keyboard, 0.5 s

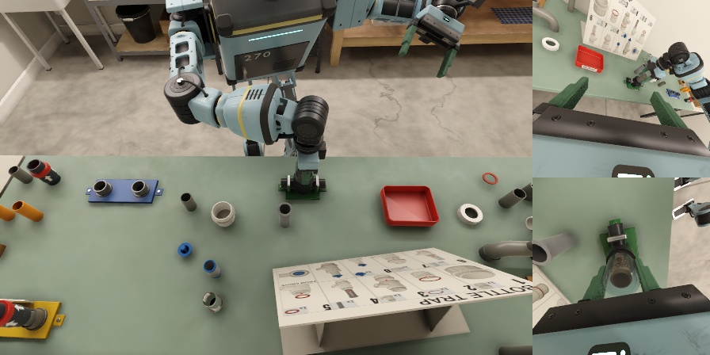R 70 647 420, 0 100 0, 1 0 100, 48. L 377 471 631, -42 44 -80, -88 -39 25, 110. Base. Camera 738, -5 85 53, 100 5 0

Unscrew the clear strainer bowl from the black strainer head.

R> q61 x10
